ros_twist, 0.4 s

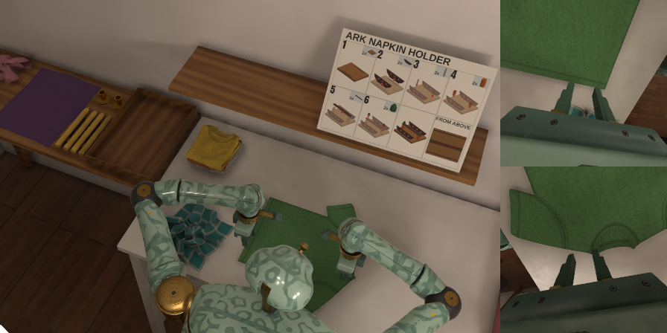R 482 -132 61, 0 -1 -100, 100 0 0, 32. L 478 179 63, -1 -1 -100, -100 0 1, 35. Base. Camera -430 -195 1648, 58 24 -78, 38 -92 1

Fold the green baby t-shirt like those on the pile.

right_twist: {linear: {x: -0.013, y: 0.000, z: -0.089}, angular: {x: 0.00, y: 0.00, z: 0.00}}
right_gripper: {position: 0.032}
left_twist: {linear: {x: -0.001, y: -0.001, z: -0.086}, angular: {x: 0.00, y: 0.00, z: 0.00}}
left_gripper: {position: 0.035}
cmd_vel: {linear: {x: 0.000, y: 0.000}, angular: {z: 0.000}}
